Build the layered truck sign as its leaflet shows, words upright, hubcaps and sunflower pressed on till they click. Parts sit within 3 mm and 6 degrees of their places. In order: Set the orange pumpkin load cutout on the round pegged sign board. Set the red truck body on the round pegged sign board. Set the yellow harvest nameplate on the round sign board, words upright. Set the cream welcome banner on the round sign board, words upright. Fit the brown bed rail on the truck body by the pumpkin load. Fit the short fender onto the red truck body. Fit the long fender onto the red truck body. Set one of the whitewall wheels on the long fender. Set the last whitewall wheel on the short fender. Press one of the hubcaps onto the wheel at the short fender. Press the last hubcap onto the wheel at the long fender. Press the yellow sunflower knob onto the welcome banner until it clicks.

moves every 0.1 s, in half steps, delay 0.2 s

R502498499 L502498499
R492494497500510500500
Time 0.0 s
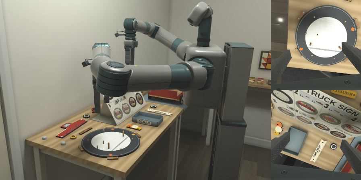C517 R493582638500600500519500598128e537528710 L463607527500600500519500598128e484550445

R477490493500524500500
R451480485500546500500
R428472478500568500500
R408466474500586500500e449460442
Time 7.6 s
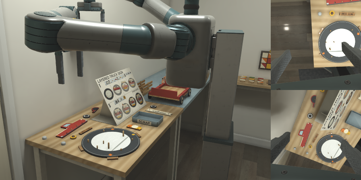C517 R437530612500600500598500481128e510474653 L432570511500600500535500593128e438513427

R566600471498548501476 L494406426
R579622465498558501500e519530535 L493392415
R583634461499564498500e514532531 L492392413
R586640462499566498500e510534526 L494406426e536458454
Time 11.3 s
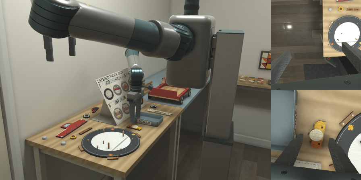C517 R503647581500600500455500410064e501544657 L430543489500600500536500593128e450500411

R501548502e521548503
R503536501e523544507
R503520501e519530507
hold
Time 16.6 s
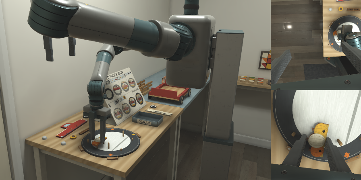C517 R456651524500600500589500455047e472540596 L430542489500600500535500593128e450500411

R503522501
hold
R503508501
hold
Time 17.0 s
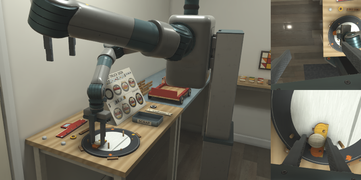C517 R457655524500600500589500455047e473546597 L430542489500600500536500593128e450500411

hold
hold
hold
R503500501500500500539
hold
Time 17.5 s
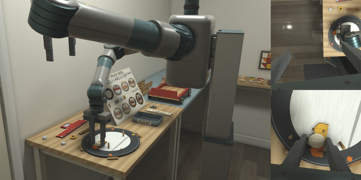C517 R457656524500600500589500455047e473547597 L430542489500600500535500593128e450500411

hold
hold
R503476501
R503440501
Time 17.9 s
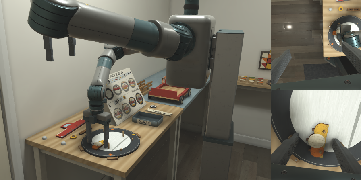C517 R457656524500600500589500455086e473547597 L430542489500600500535500593128e450500411

R493420510
R479426525
R459448550500498500500
R437468574
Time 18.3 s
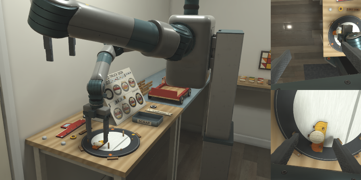C517 R456648525500600500589500455086e472542598 L430542489500600500536500593128e450500411

R419482595500496500500
R407490608500496500500
R403494614500496500500
R401498615500496500500
